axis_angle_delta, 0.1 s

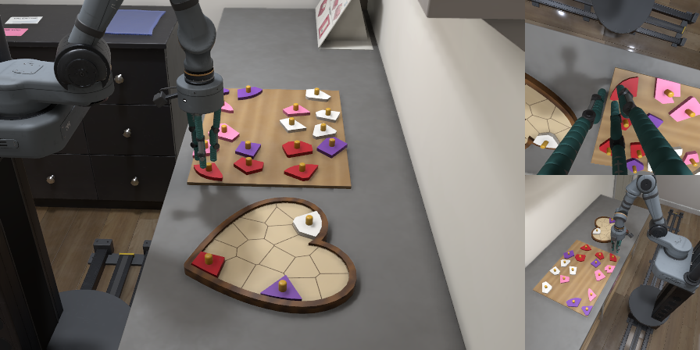R 440 41 877, 0 0 -100, -84 54 0, 27. Base. Camera 651 -1121 1622, -5 83 -56, 100 6 0

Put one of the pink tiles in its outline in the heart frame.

position: -1.0 6.6 -0.4; rotation: 0.95 0.30 -0.09 0.5
